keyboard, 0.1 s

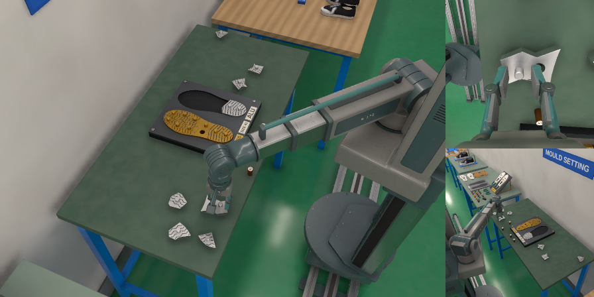R -15 1122 652, 0 100 0, -98 0 22, 33. Base. Camera 2009, 0 79 61, 100 1 0

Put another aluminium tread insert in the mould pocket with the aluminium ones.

-
